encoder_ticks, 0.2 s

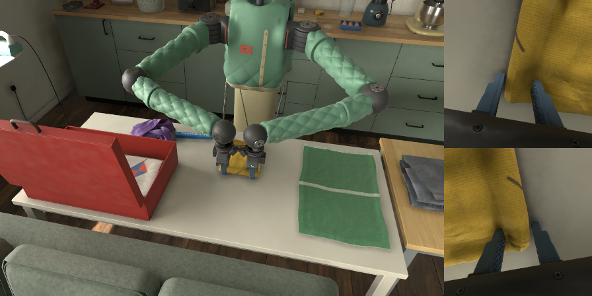R joints 82 28 -90 94 90 -90 -24, 778 -20 817, -14 0 -99, 99 0 -14, 37. L joints 85 34 -93 97 91 -88 -28, 779 96 817, -14 0 -99, -99 0 14, 38. Torso joints 583. Base. Camera 1752 171 1739, -76 -16 -64, -21 98 1
2981,2363,1026,3113,3068,1025,1771,37,3010,2440,987,3146,3086,1049,1731,38,583,0,0,2048

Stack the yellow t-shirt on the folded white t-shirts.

2979,2364,1025,3116,3067,1026,1773,33,3008,2442,986,3150,3086,1050,1733,33,582,0,0,2048
